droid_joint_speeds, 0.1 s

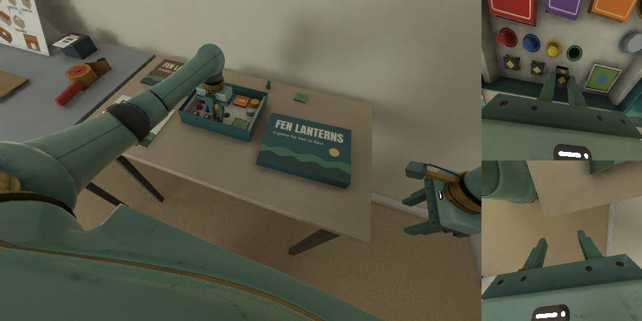R joints 29 44 -21 124 162 164 58, 385 -292 132, 1 -1 -100, 100 1 1, 60. L joints 57 26 -39 61 84 -118 56, 582 299 55, -1 0 -100, 1 -100 0, 24. Torso joints 342. Base. Camera 129 25 564, 49 20 -85, 37 -93 0

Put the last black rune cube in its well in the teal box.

[0.00, 0.00, 0.00, 0.00, 0.00, 0.00, 0.00, 0.46, -0.07, 0.00, -0.02, 0.00, -0.13, 0.17, -0.08, 1.00, 0.000, 0.000, 0.000, 0.00]
